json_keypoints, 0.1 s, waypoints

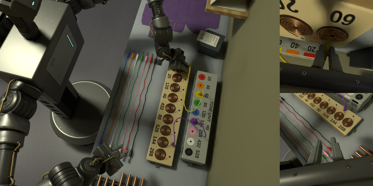R 478 -300 211, 38 55 -74, 82 -57 0, 22. L 680 223 59, 73 0 -68, -1 100 0, 12. Base. Camera 572 -389 1138, -9 35 -93, 97 26 0
{"right": {"points": [432.2, -366.0, 300.3, 461.1, -288.1, 211.2, 495.6, -312.2, 211.2]}, "left": {"points": [592.2, 222.3, 140.5, 680.1, 239.0, 58.9, 680.3, 206.5, 58.9]}, "base": [0.0, 0.0, 0.000]}

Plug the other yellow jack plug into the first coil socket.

{"right": {"points": [431.4, -367.3, 300.5, 459.6, -289.4, 211.2, 494.3, -313.2, 211.3]}, "left": {"points": [591.3, 222.0, 141.6, 679.9, 232.7, 60.8, 680.0, 212.7, 60.8]}, "base": [-0.1, 0.0, 0.001]}
